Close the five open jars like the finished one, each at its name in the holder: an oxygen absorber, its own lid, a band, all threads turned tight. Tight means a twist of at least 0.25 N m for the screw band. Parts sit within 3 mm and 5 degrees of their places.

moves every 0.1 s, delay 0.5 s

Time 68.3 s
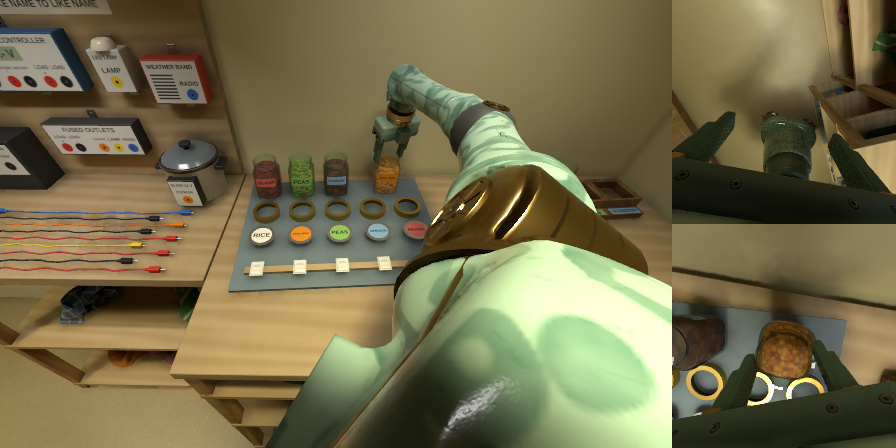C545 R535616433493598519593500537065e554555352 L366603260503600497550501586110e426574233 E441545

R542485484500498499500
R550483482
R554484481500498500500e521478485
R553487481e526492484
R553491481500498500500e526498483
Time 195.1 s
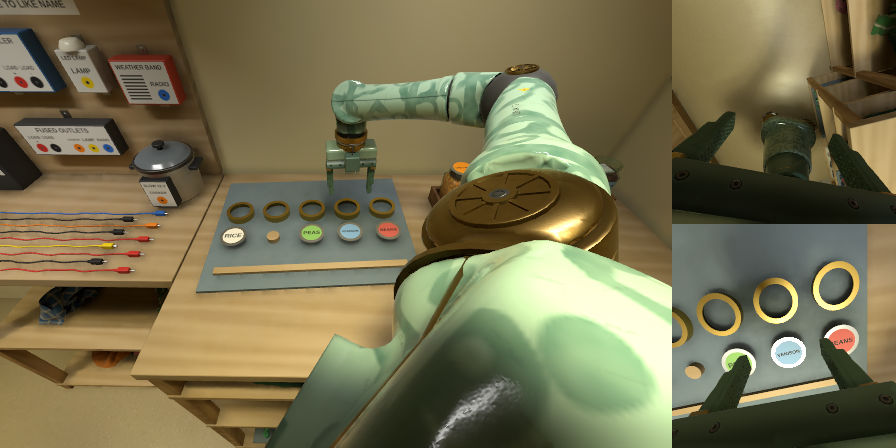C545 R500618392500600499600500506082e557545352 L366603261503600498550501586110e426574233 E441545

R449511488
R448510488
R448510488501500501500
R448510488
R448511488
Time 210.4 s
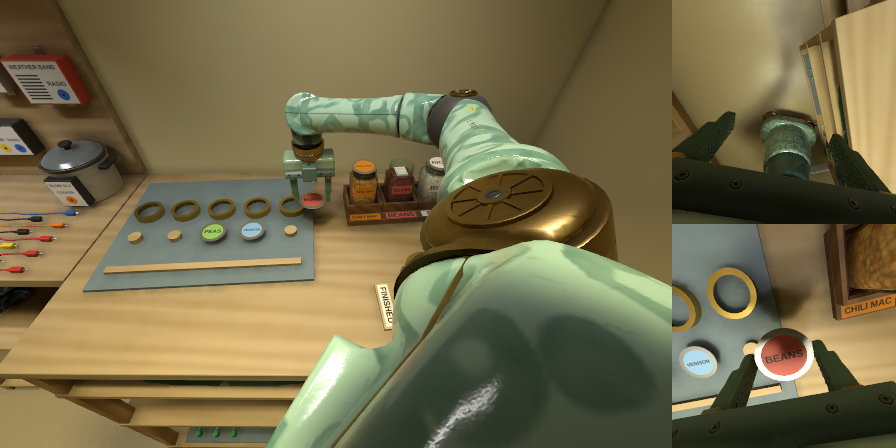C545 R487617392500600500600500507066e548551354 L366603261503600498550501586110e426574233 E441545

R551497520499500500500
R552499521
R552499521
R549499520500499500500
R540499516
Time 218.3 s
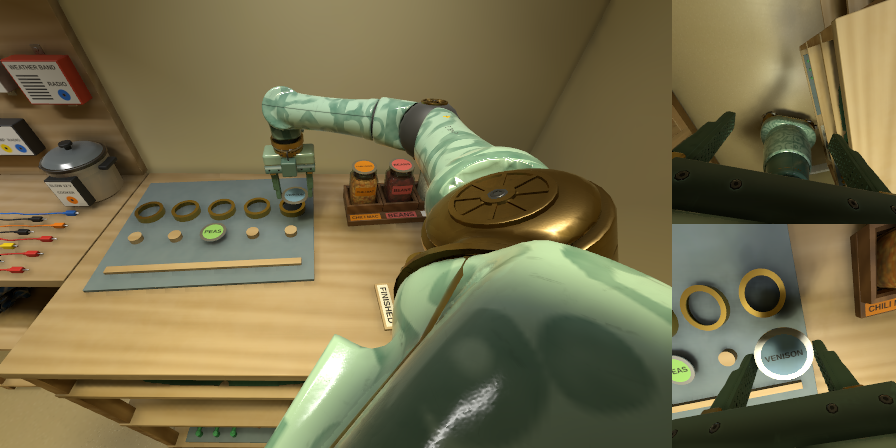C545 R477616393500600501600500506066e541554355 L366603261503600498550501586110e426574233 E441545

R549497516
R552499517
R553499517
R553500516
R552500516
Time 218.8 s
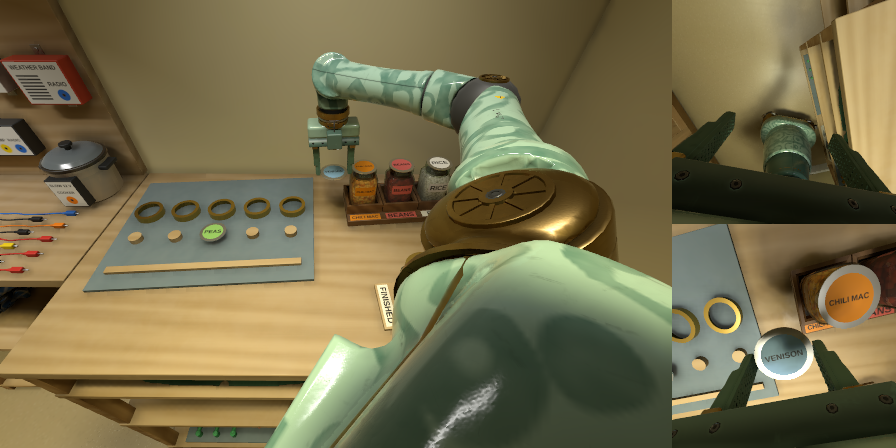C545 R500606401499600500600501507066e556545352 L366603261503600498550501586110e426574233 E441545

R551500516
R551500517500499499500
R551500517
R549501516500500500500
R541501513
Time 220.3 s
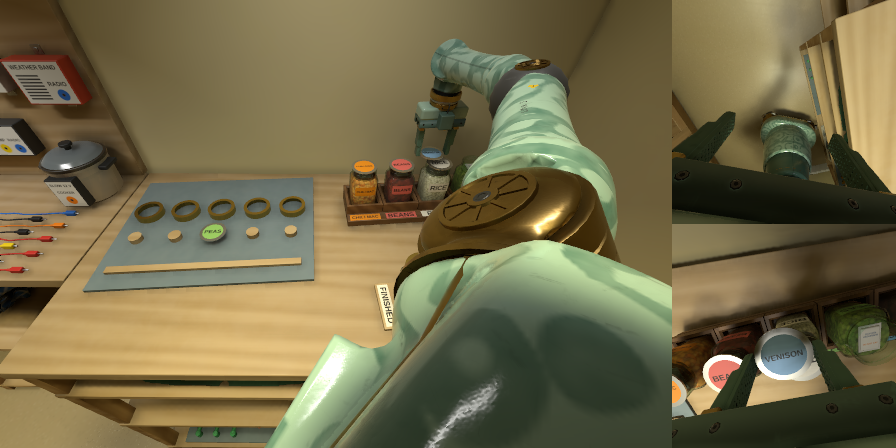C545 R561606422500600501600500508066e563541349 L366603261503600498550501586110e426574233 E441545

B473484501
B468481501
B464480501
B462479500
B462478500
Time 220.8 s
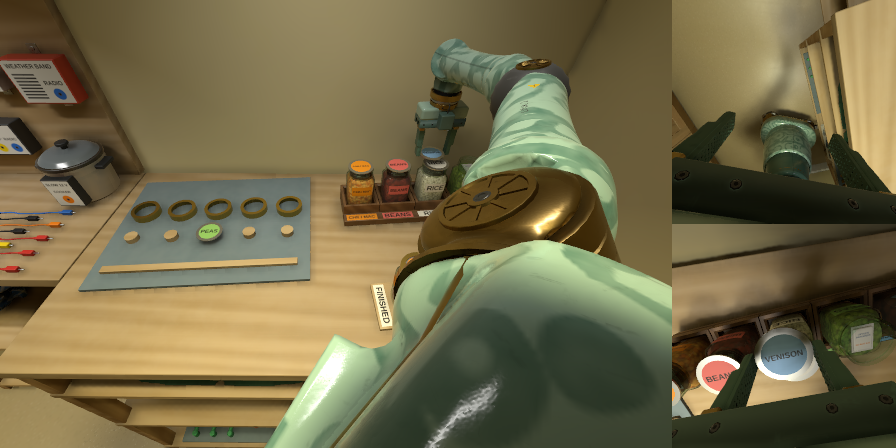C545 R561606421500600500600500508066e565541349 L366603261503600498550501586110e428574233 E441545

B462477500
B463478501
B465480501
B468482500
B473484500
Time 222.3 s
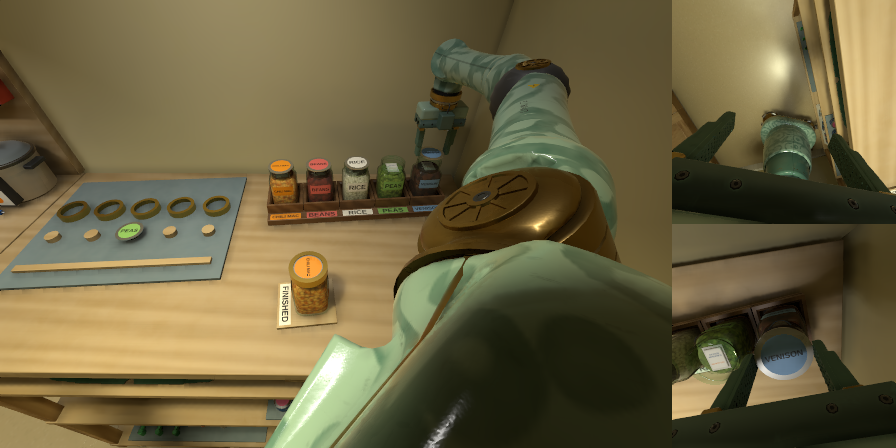C545 R561606422500600501600500508066e563541349 L366603261502600498550501586110e425574233 E441545

R501510498
R501510499
R500506499
hold
R500501500500500500500
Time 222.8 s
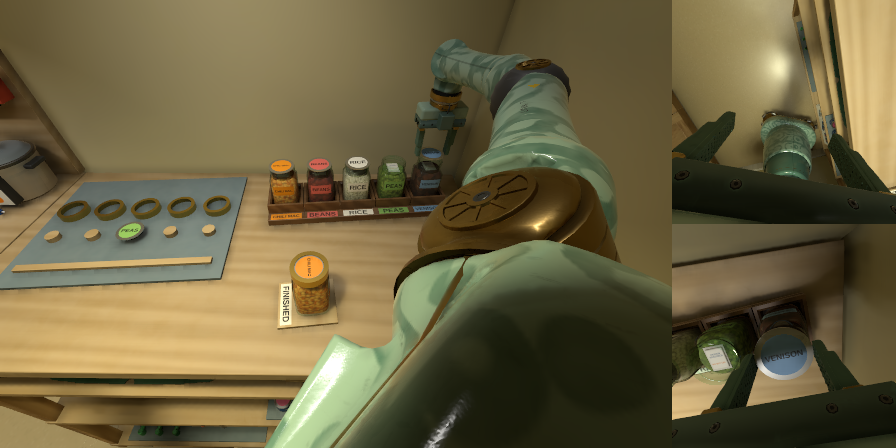C545 R561607421500600500600500507066e564541349 L366603261503600498550501586110e426574233 E441545

hold
hold
hold
R499501501
hold
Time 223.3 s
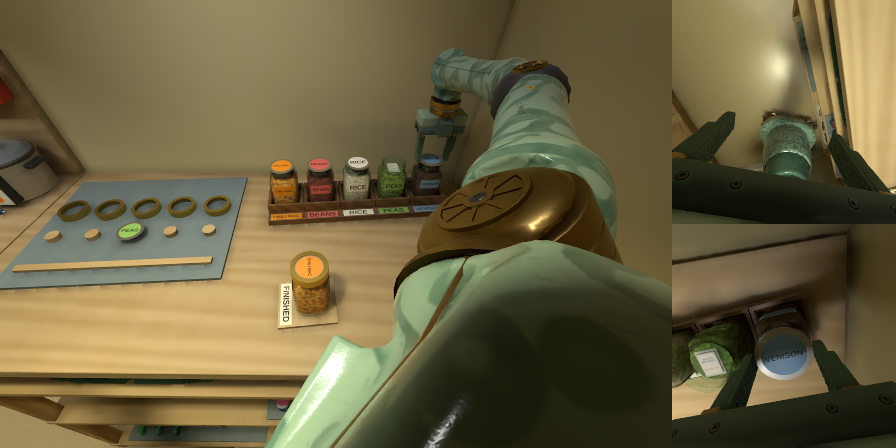C545 R562610421500600501600500507066e564542349 L366603261503600498550501586110e426574233 E441545

R499501500500500500511
hold
hold
R501499500
hold
hold
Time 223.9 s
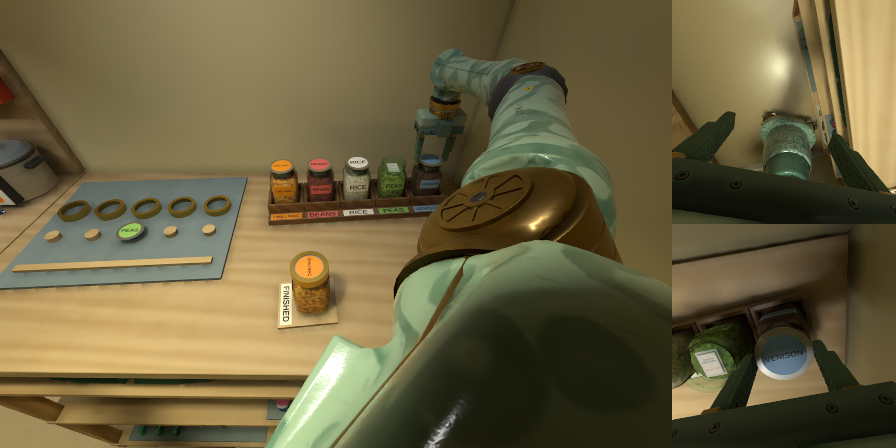C545 R561611421500600500600500507066e563542349 L366603261503600498550501586110e426574233 E441545

hold
R499491499
R495484498500500500505
R483486493
R469493489
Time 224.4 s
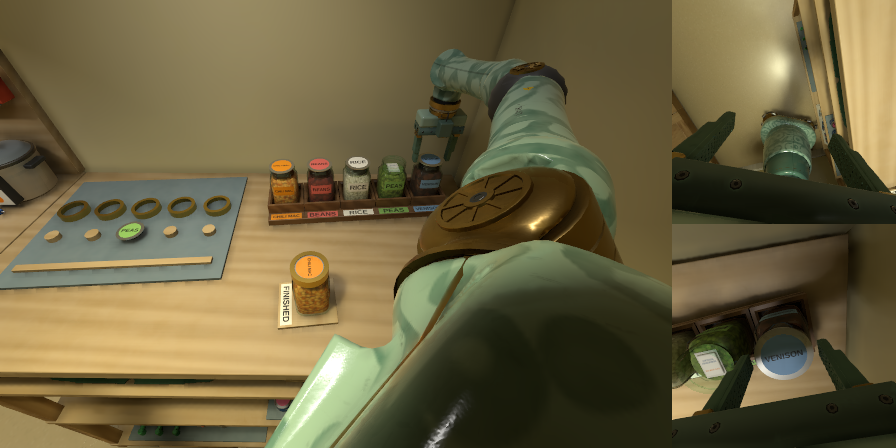C545 R561611421500600500600500507077e563542349 L366603261503600498550501586110e426574233 E441545

R459498485500501499500
R452500483
R449500482
R449500482
R450500483
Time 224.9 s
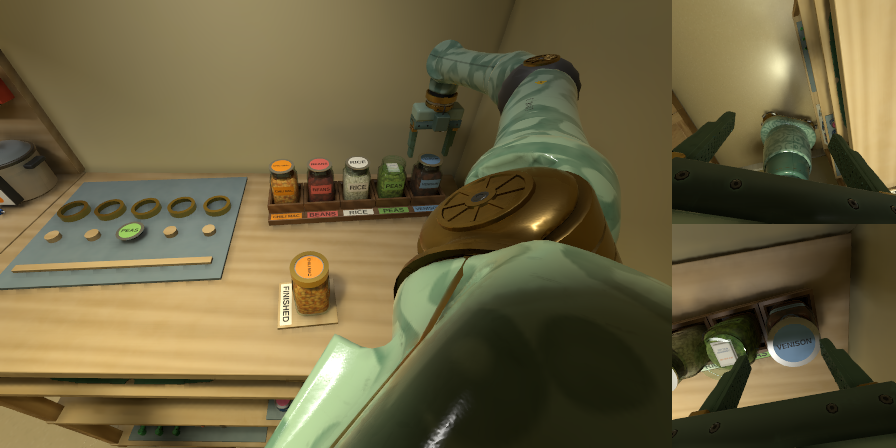C545 R554606419500600500600500507082e566539348 L366603261503600498550501586110e425574233 E441545

R449500483
R448500482
R450500483
R450501483500500500500
R450503483
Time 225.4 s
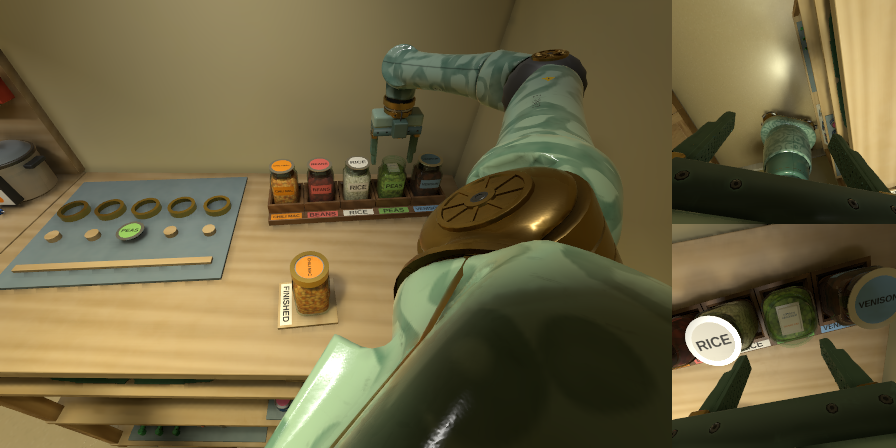C545 R527606409500600500600500506082e565539348 L366603261503600498550501586110e426574233 E441545

R450508483
R451515483
R453519484
R454522484501500501500e468515504
R454522484
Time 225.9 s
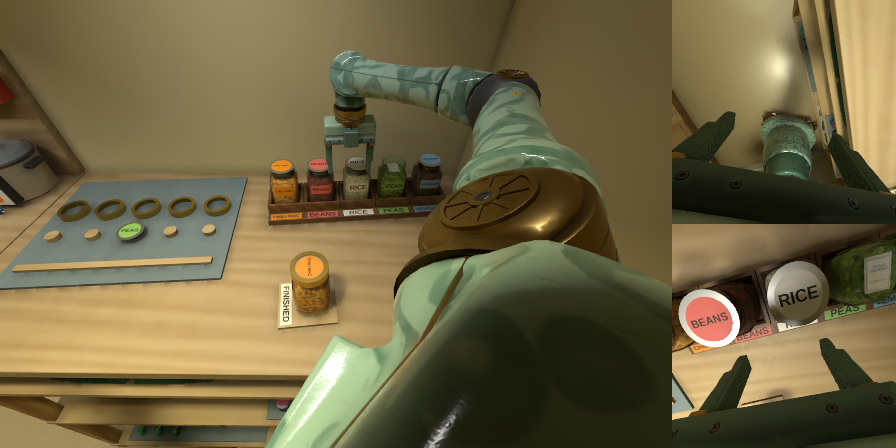C545 R500607400501600500600499506082e554547353 L366603261503600498550501586110e426574233 E441545

R455522484
R454523484
R454523485
R454522485
R457521485
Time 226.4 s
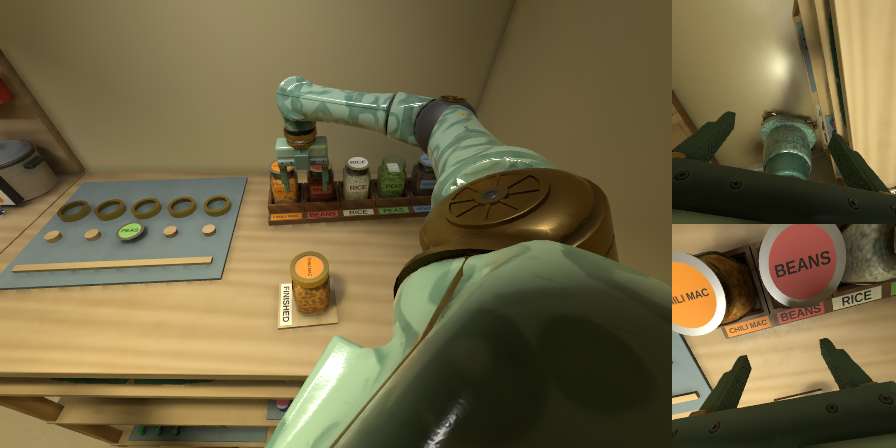C545 R474617391500600500600500506082e537557355 L366603261503600498550501586110e426574232 E441545

R465517487
R476512491
R487506496
hold
hold
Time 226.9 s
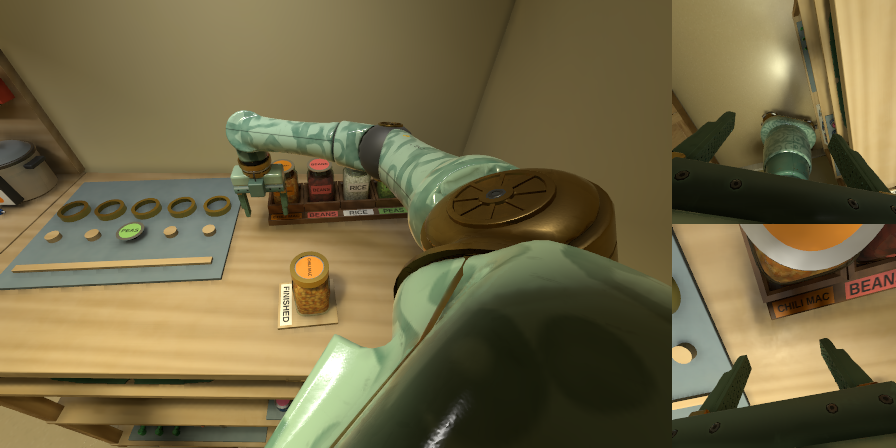C545 R449630383500600499600500506082e514566352 L366603261503600498550501586110e426574232 E441545

hold
hold
hold
hold
B502501500
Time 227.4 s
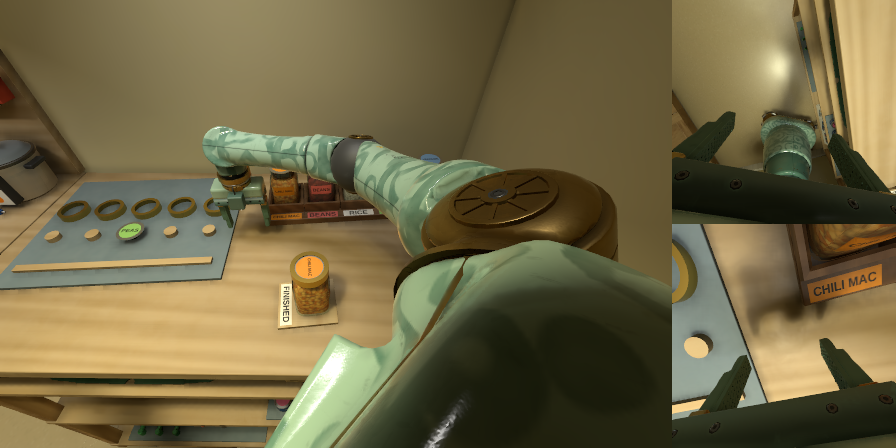C545 R443633381500600500600500506082e507568350 L366603261503600498550501586110e426574232 E441545

B504503500
B507504500
B509505500
B511506500
B513507500
B514509500
B516510500
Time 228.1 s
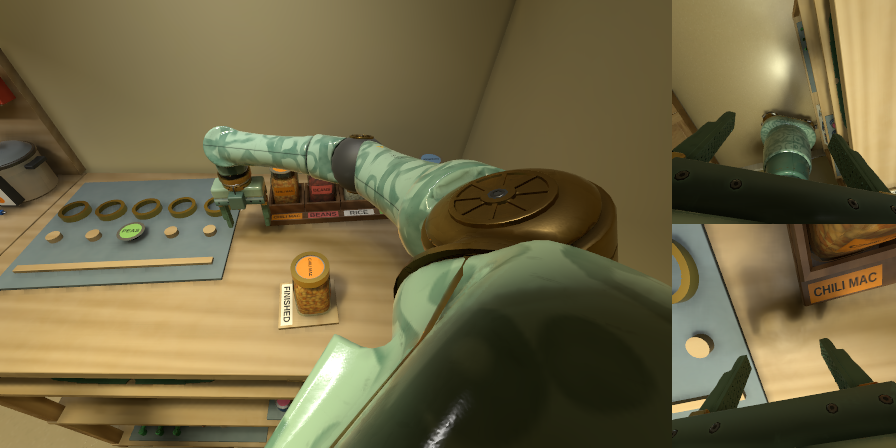C545 R443633381500600500600500506082e507568350 L366603261503600498550501586110e425574232 E441545

B518511500
B520511500
B521512500
B522513501
B523514501
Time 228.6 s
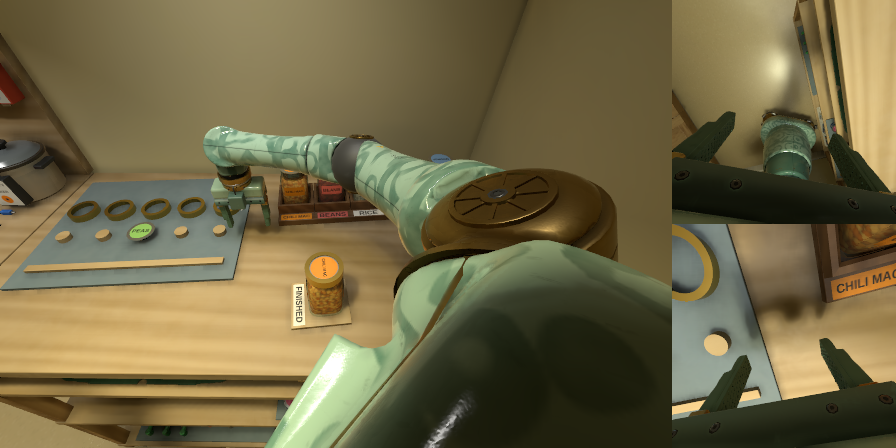C545 R443633381500600500600500506082e506568349 L366603261503600497550501586110e424574232 E441545

B525515500
B526515500
B526515500
B526515500
B526516500
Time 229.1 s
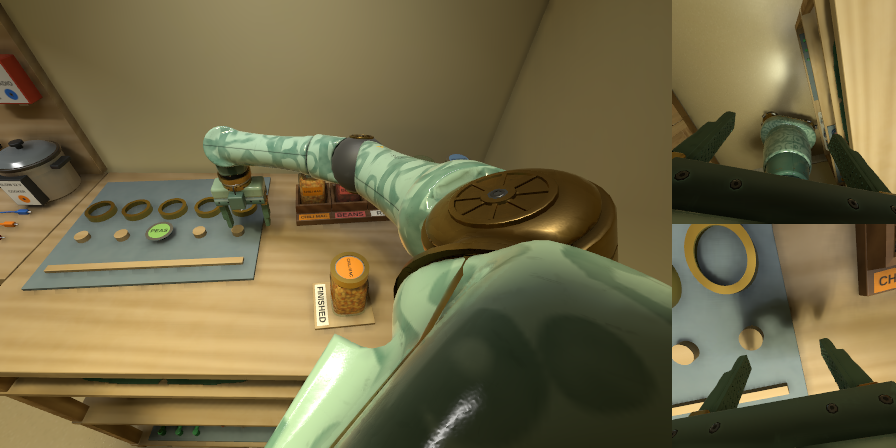C545 R443633381500600500600500506082e506568349 L366603261503600498550501586110e424574232 E441545

B527516500
B527515500
B526515500
B525515500
B525515500
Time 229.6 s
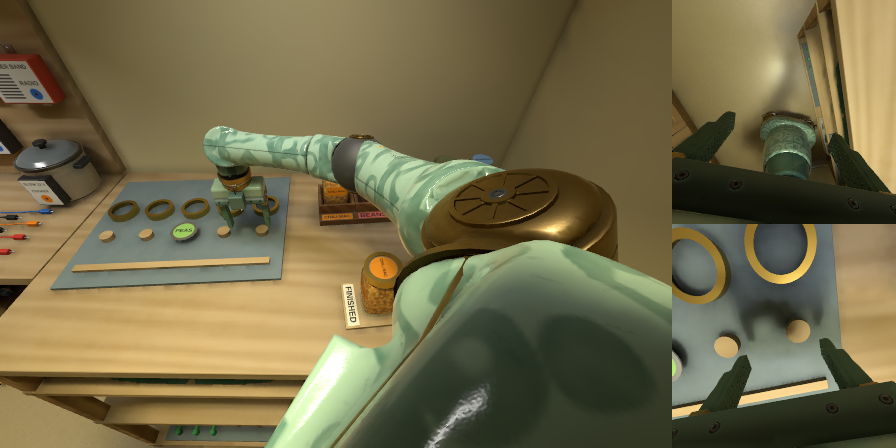C545 R443633381500600500600500506082e506568349 L366603261503600498550501586110e424574232 E441545

B524514501
B523513501
B522513500
B520512500
B519511500
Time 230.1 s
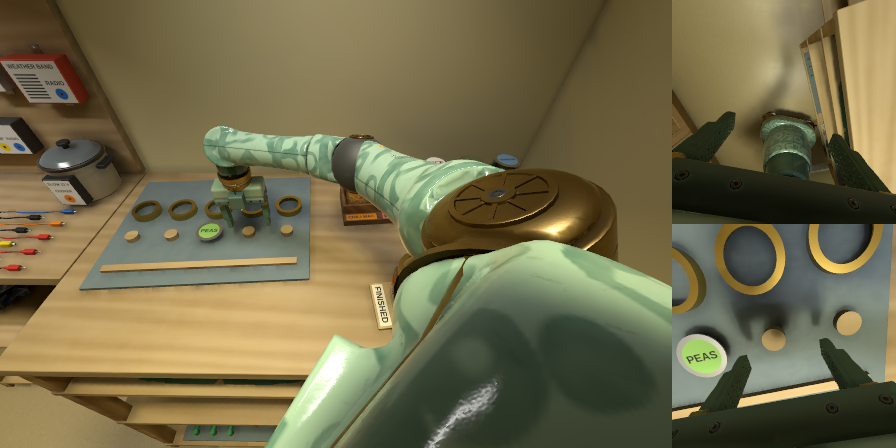C545 R443633381500600500600500506082e506568350 L366603261503600498550501586110e424574232 E441545

B517510500
B515509500
B513508500
B512507500
B510506500
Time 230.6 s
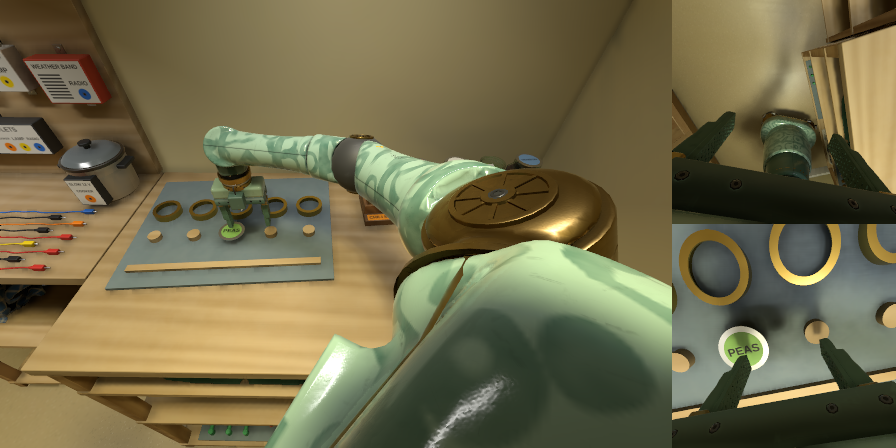C545 R443633381500600500600500506082e507568350 L366603261503600498550501586110e425574233 E441545

B508504500
B505503500
hold
B501501500
hold
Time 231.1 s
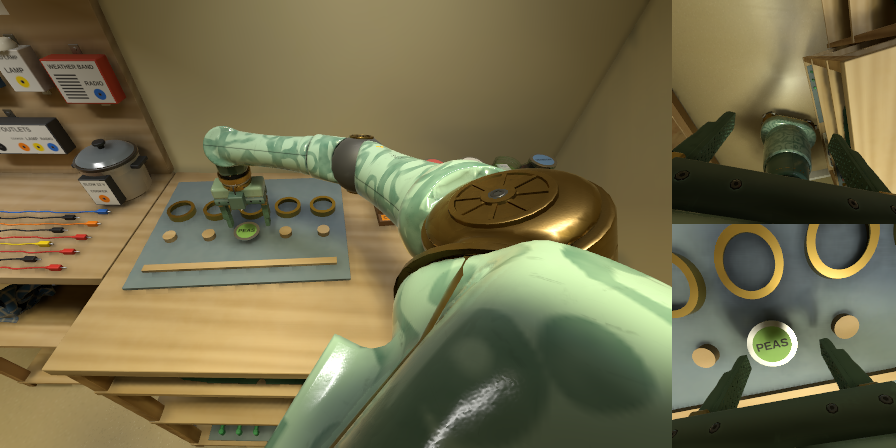C545 R443633381500600500600500506082e507568350 L366603261503600498550501586110e425574233 E441545

hold
hold
hold
R501507501
R500515502
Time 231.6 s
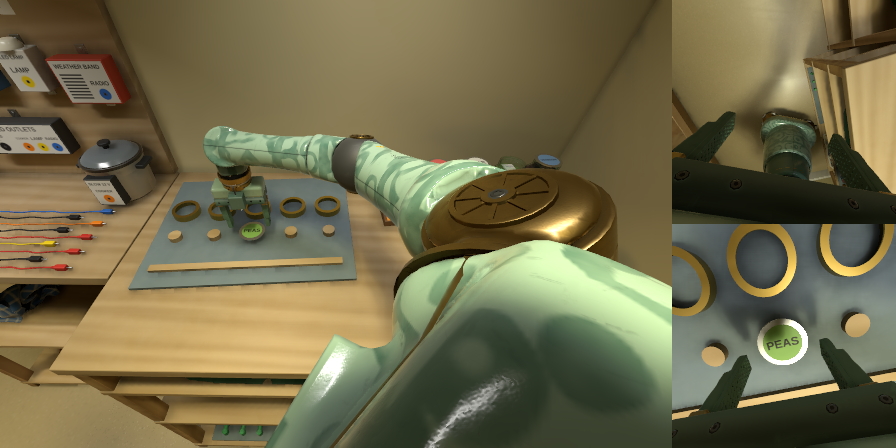C545 R443633381500600500600500506082e507568350 L366603261503600498550501586110e425574233 E441545

R500517502
R500513501
R500507499
R501502499
hold
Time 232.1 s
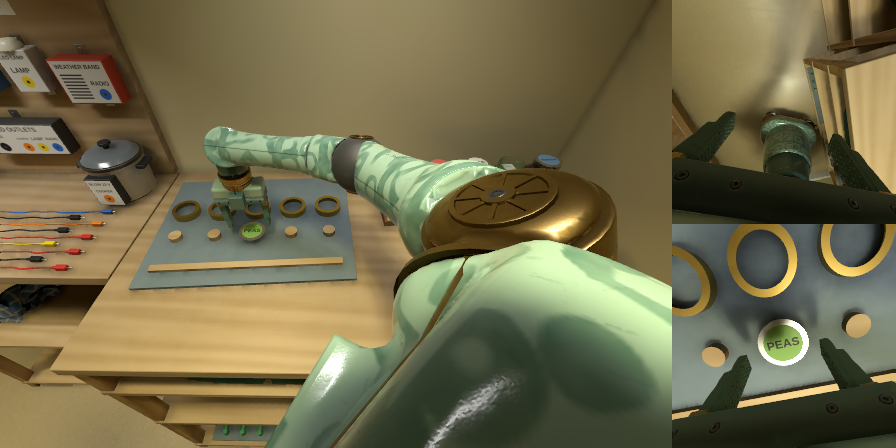C545 R443635381500600500600500506082e506569349 L366603261503600498550501586110e425574233 E441545

hold
R500499500500500500481
hold
hold
hold
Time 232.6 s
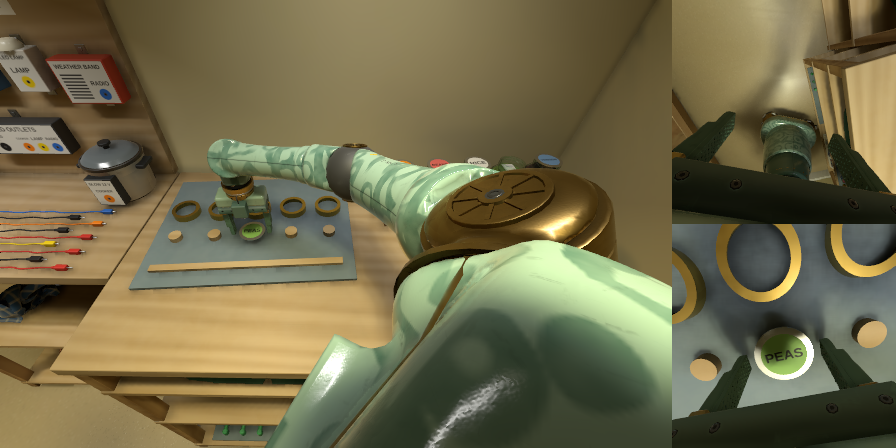C545 R443640381500600500600500506082e506571348 L366603261503600498550501586110e426574232 E441545

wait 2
R502490500
R507481502
R522478507
R536480511
R546480514
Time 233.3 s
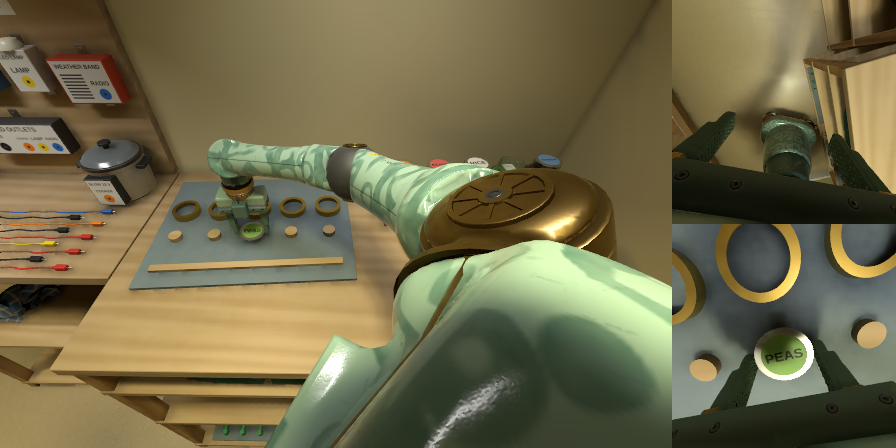C545 R443640381500600500600500506066e505571348 L366603261503600498550501586110e426574232 E441545

R550480515
R552480516
R552480516499499500500
R552480516
R552480516
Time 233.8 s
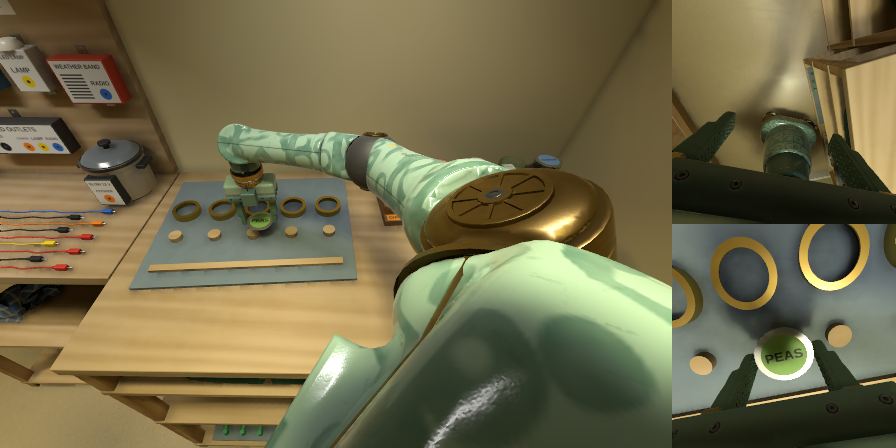C545 R453631385500600500600500506066e520566353 L366603261503600498550501586110e426574232 E441545

R551479516
R550479516
R551479516
R551480516
R551481516
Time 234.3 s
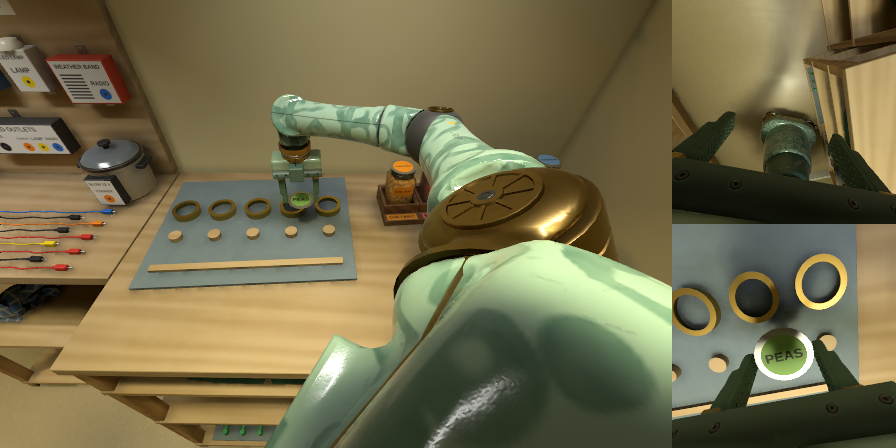C545 R481620394499600500600501507066e544556355 L366603261503600498550501586110e426574232 E441545

R551483516500499499500
R552489516
R553496516499500500500
R553499517
R554499517
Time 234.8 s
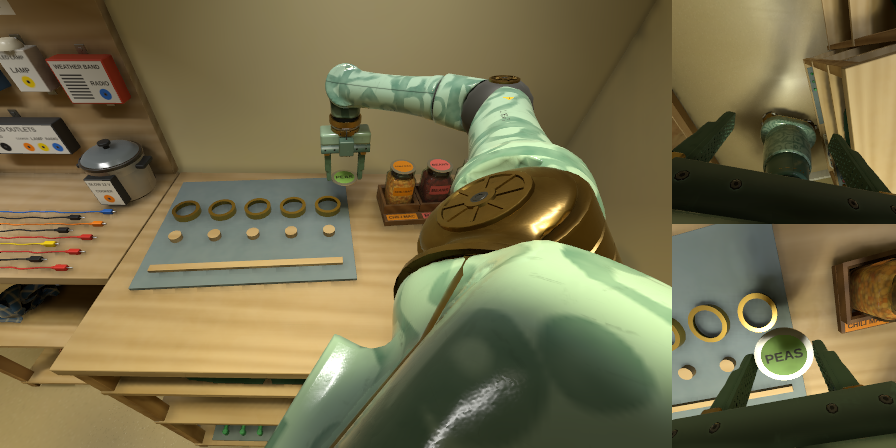C545 R508609403499600500600501507066e560544351 L366603261503600498550501586110e425574232 E441545

R554499518
R551499517
R541499513500499499500
R530500509
R516500505
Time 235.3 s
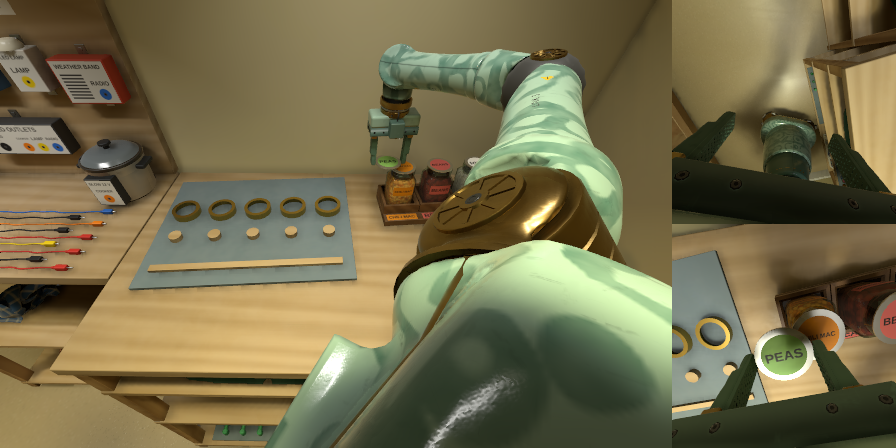C545 R536606412499600500600501508066e567537347 L366603261503600498550501586110e425574232 E441545

hold
hold
hold
hold
B497498500
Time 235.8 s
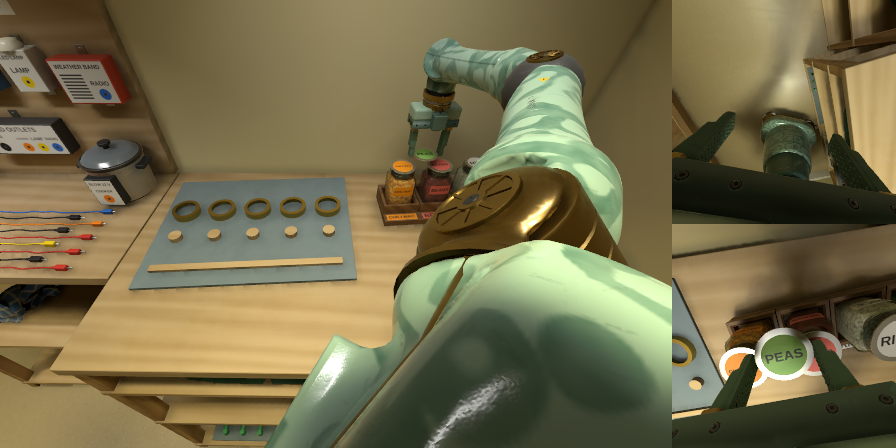C545 R558605420500600500600500508066e565539348 L366603261503600498550501586110e425574232 E441545

B491495500
B484491500
B478488500
B473485500
B468482500
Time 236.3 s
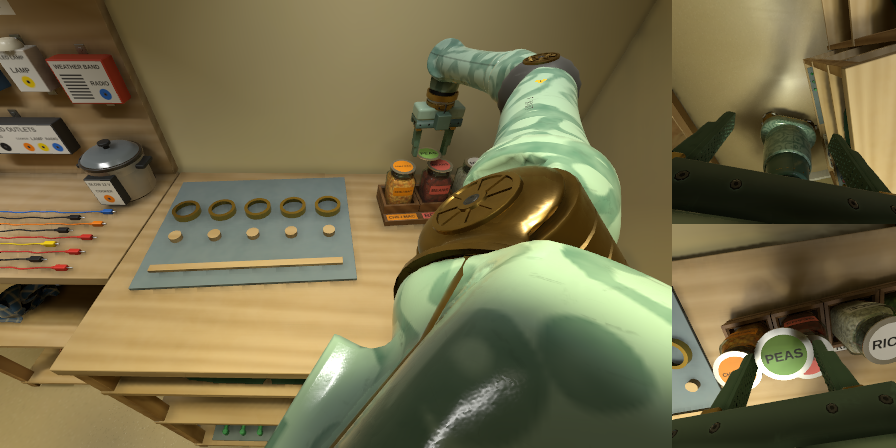C545 R558605420500600500600500509066e566539348 L366603261503600498550501586110e426574232 E441545

B464480500
B462479500
B461478500
B460477500
B460478500
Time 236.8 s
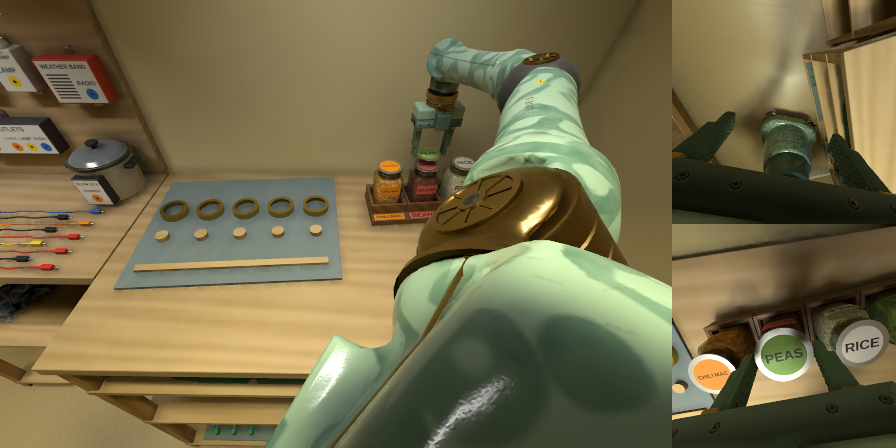C545 R558605420500600500600500509066e567539348 L366603261503600498550501586110e428574232 E441545

B462479500
B465481500
B469483500
B475486500
B480488500
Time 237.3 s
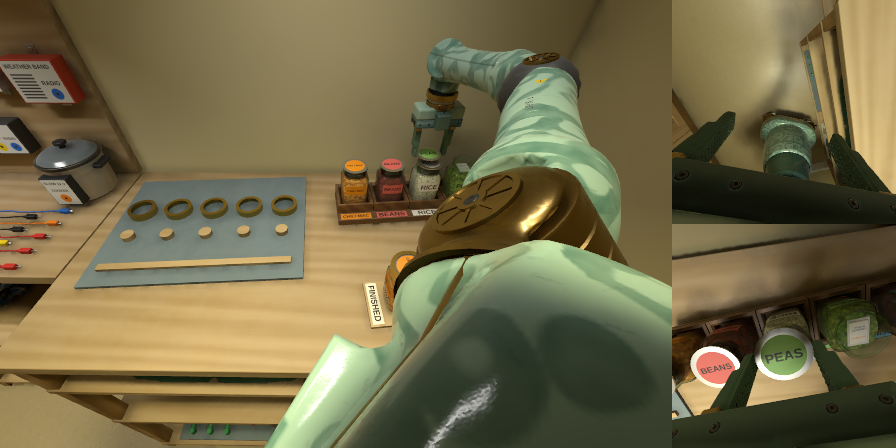C545 R558605420500600500600500509066e568539348 L366603261503600498550501586110e428574232 E441545

B486492500
B492496500
hold
hold
hold
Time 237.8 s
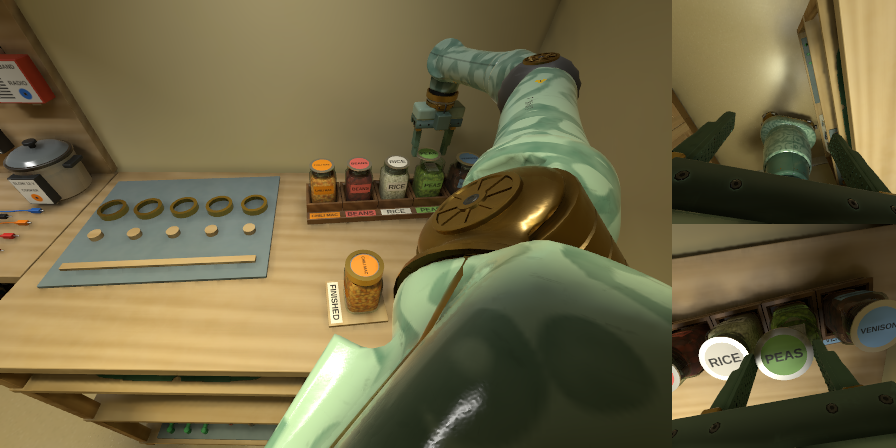C545 R558606420500600500600500509066e566539349 L366603261502600498550501586110e426574232 E441545

hold
hold
hold
hold
R498505500500501500500
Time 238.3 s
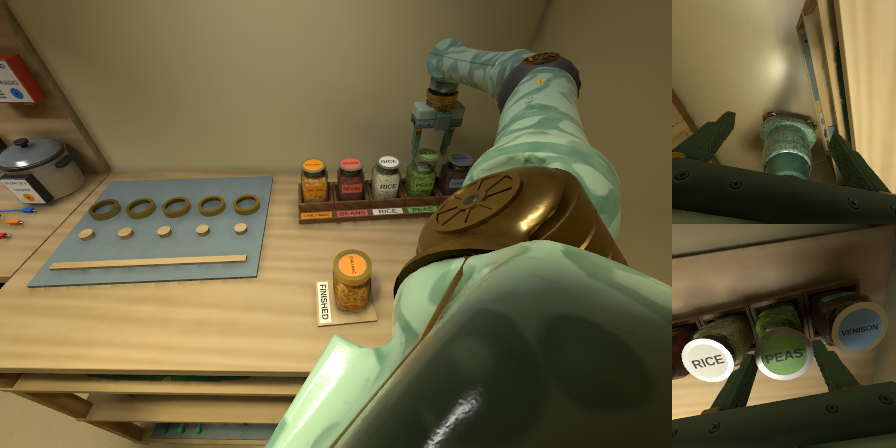C545 R558605420500600500600500508066e565539349 L366603261503600498550501586110e426574232 E441545

R496510500
R497512500
R499510500
R500506500
hold
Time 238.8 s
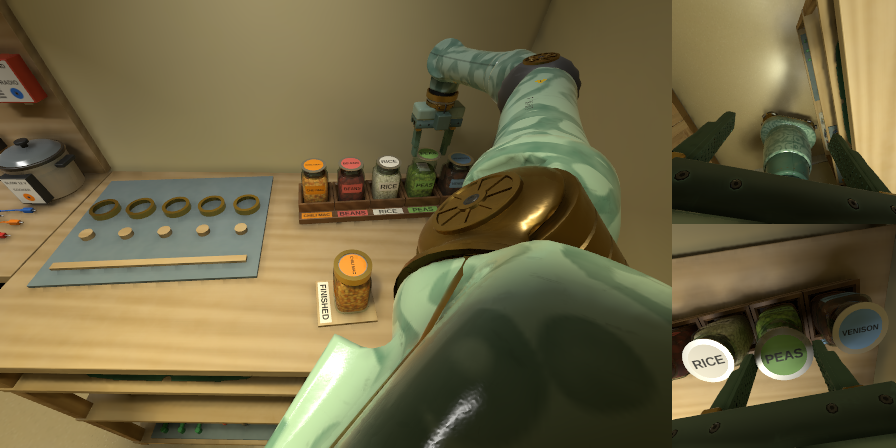C545 R558606420500600500600500508066e565540349 L366603261503600498550501586110e426574232 E441545

hold
hold
R500500500500500501511
hold
hold
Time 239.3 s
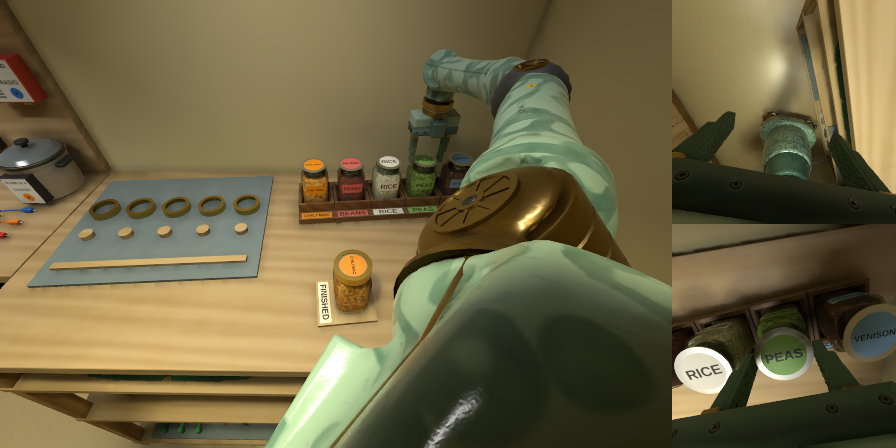C545 R557610420500600500600500508066e564542349 L366603261503600498550501586110e426574233 E441545

hold
hold
hold
R499491499500499500500
R495484498500496500511
R485486496501491500500
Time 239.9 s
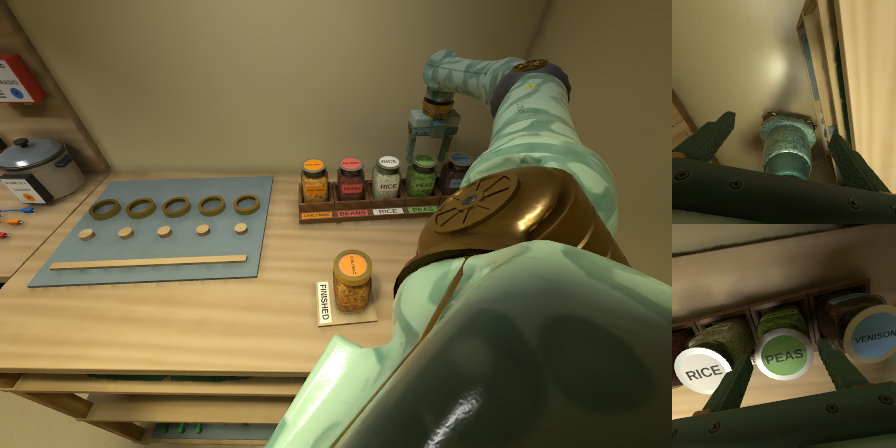C545 R557611420500600500600500508077e564542349 L366603261503600498550501586110e425574232 E441545

R476493494500486500500
R470498493500483500500
R468499493500482500500
R467499492500482500500
R467499492500482500500
R467500493500482500500
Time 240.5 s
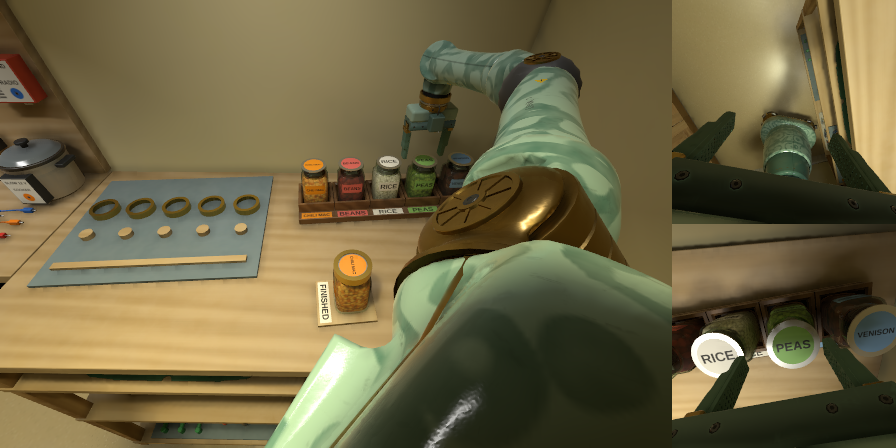C545 R551606419500600500598500520088e565539348 L366603261503600498550501586110e425574233 E441545

R468500493500482500500
R468500492500482500500
R468499492500482501500
R467499493500483501500
R467499493500483500500
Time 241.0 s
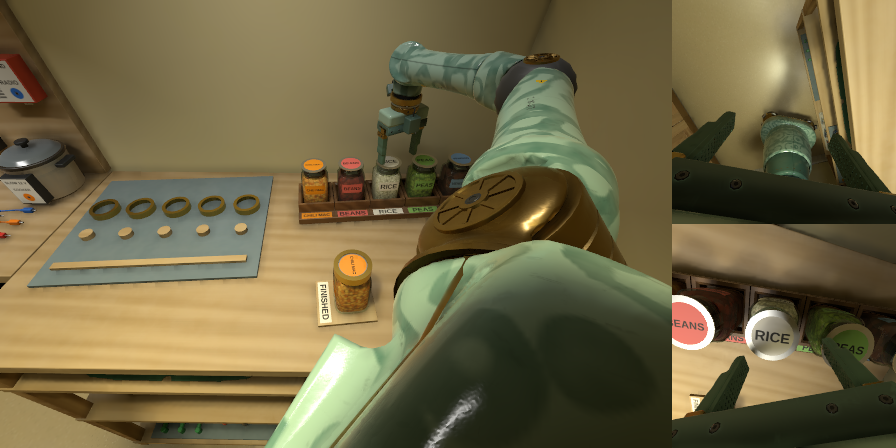C545 R534606415500600501586499551088e563540349 L366603261503600498550501586110e425574233 E441545

R467500492500482500500
R467500492500482500500
R468500492500482500500
R467499493500482500500
R467499493500482500500
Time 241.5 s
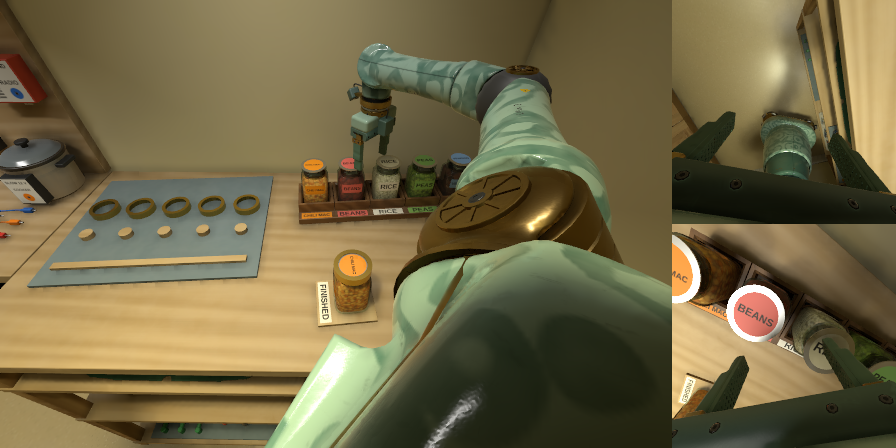C545 R516606411500600501564499576088e558545352 L366603261503600498550501586110e425574232 E441545

R467499493500482500500
R467500492500482500500
R467499492500482500500
R467499492500482500500
R468500493500483500500
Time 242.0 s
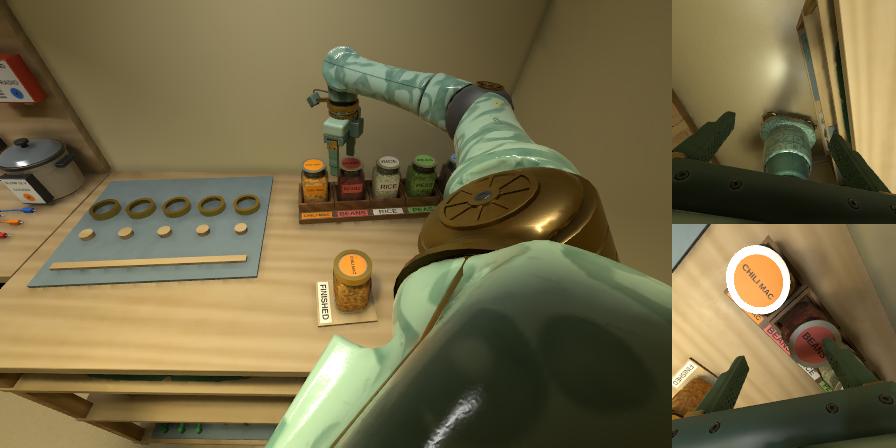C545 R498606407500600501535499594088e548551354 L366603261503600498550501586110e426574232 E441545

R471500494500485501500
R477499494500487501500
R487499496500492500500
hold
hold
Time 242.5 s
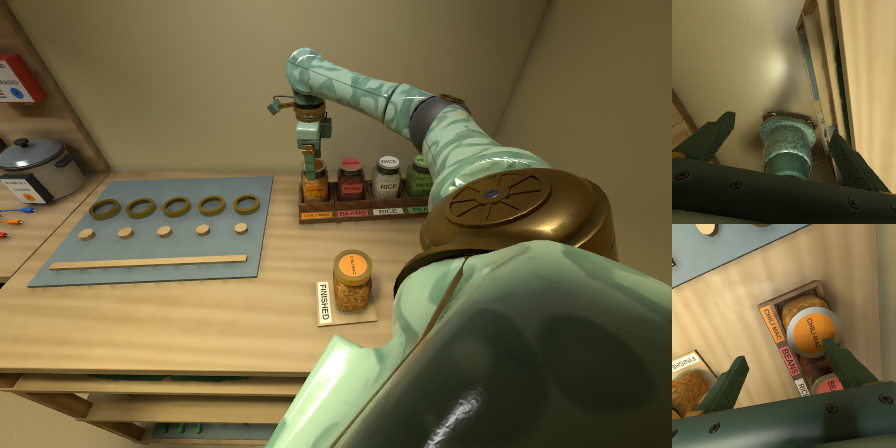C545 R480606403500600501502499600088e535556356 L366603261503600498550501586110e426574232 E441545

hold
hold
hold
R500499500 B501500500
B502501500
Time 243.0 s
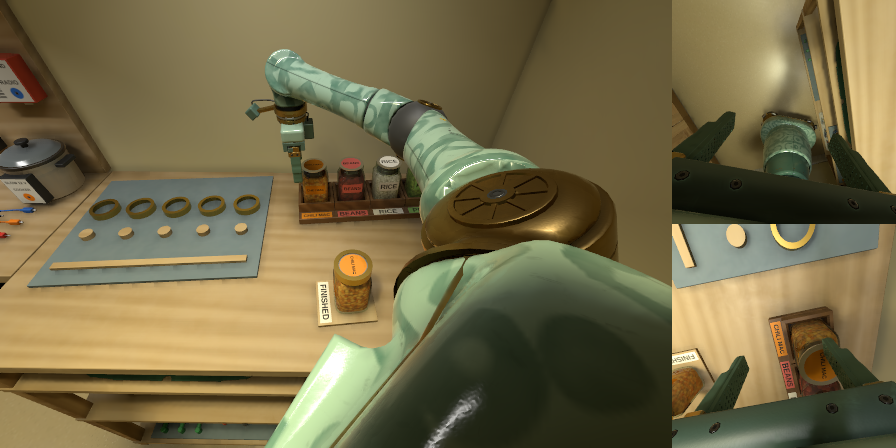C545 R474606401500600500490500599088e530557356 L366603261503600498550501586110e426574232 E441545

B503502500
B505503500
B507504500
B508504500
B509505500
B510506500
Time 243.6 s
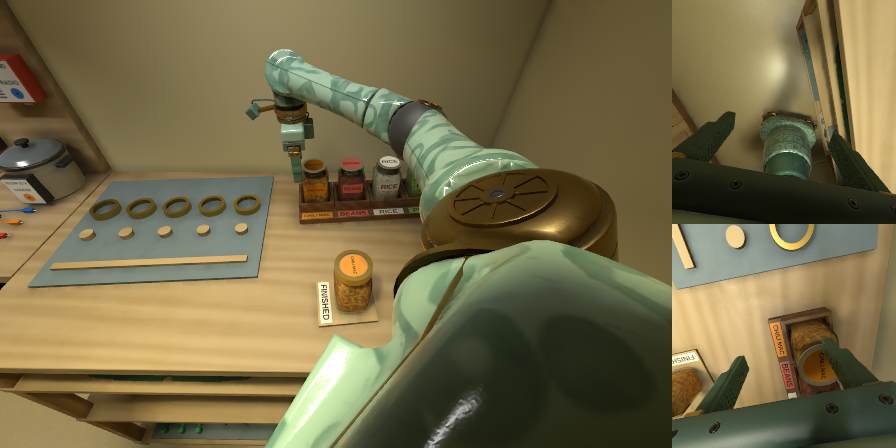C545 R474606401500600500490500599088e530557356 L366603261503600498550501586110e425574232 E441545

B512507500
B513507500
B514507500
B515508500
B517509500
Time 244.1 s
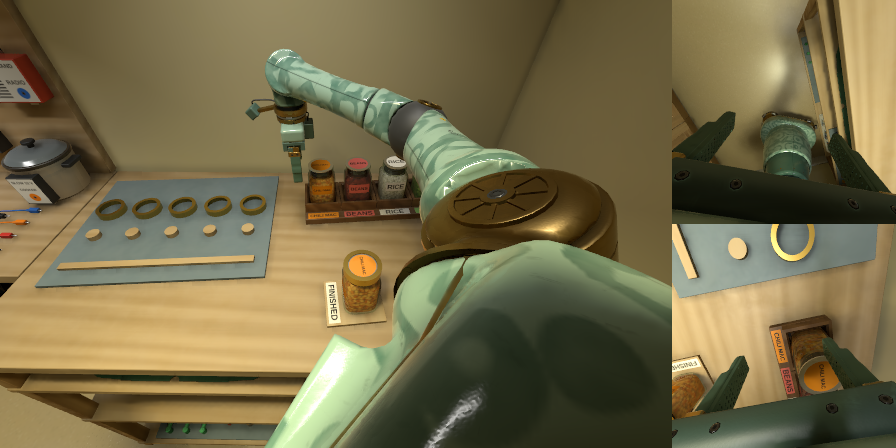C545 R474606401500600500490500599088e530557356 L366603261503600498550501586110e425574232 E441545

B518510500
B519511500
B520511500
B521512499
B522512499
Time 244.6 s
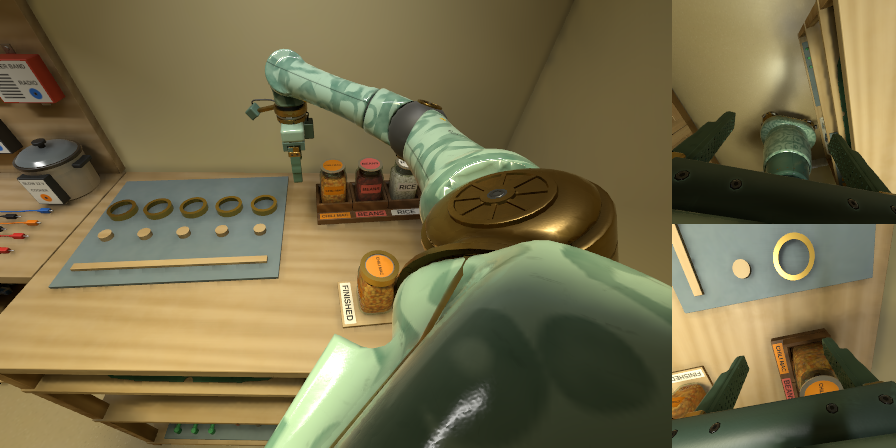C545 R474606401500600500490500599088e530557356 L366603261503600498550501586110e425574232 E441545

B523513500
B524513501
B525513500
B526514500
B526514500
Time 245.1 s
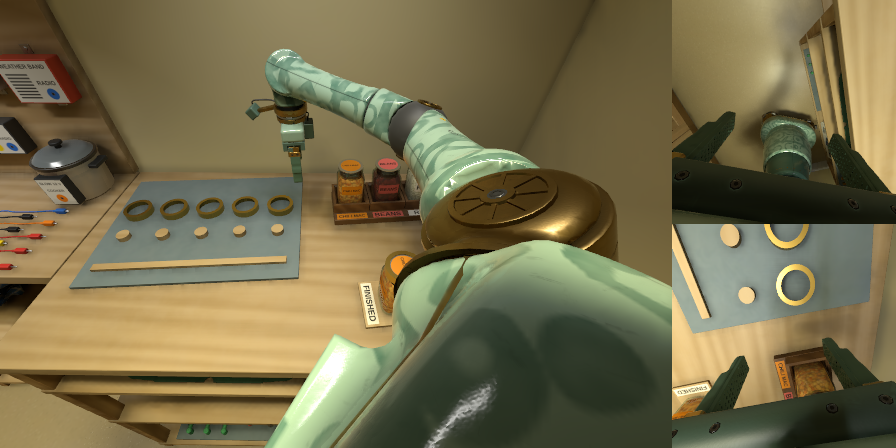C545 R474606401500600500490500599088e530557356 L366603261503600498550501586110e425574232 E441545

B526514500
B527515500
B528516499
B528515499
B528515500
